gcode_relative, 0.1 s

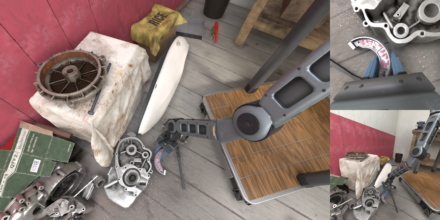R 671 -37 29, 39 26 -89, 54 -84 -1, 35. Camera 748 168 907, -16 -45 -88, -97 24 6

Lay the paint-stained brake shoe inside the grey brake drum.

G91 G1 X-3.3 Y-3.0 Z14.0 A0.0 B0.0 C0.0 S0.0
